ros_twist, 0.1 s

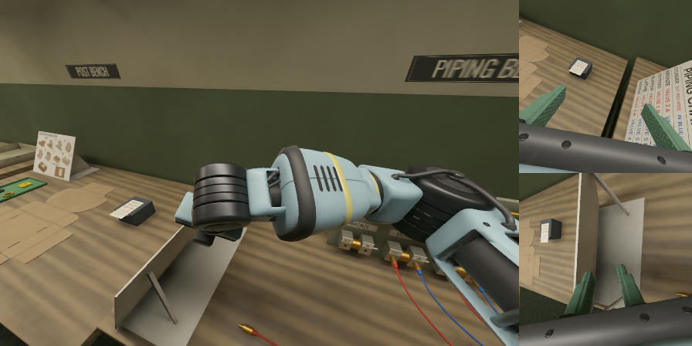R 447 118 1107, 51 34 -79, -3 -91 -42, 34. L 360 516 1253, 83 -9 -55, -11 -99 0, 110. Base. Camera 169 0 1405, 87 0 -49, 0 -100 0

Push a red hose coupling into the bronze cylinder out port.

right_twist: {linear: {x: -0.052, y: -0.045, z: -0.094}, angular: {x: -0.20, y: 0.00, z: 0.65}}
right_gripper: {position: 0.034}
left_twist: {linear: {x: 0.000, y: 0.000, z: 0.000}, angular: {x: 0.00, y: 0.00, z: 0.00}}
left_gripper: {position: 0.110}
cmd_vel: {linear: {x: 0.000, y: 0.000}, angular: {z: 0.00}}
